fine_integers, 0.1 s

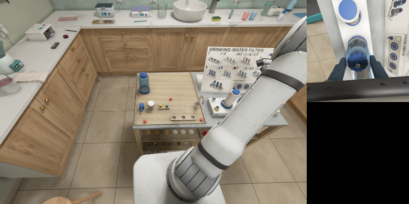R 425 -472 198, 0 0 -100, 99 -17 0, 53. Base. Camera -2 142 703, 60 -6 -80, -10 -100 0
42547,-47153,19782,-24043,-20209,-61,5275,0,0,0

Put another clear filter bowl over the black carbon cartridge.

42568,-47165,19765,-18196,-25593,-68,5275,0,-1,-2
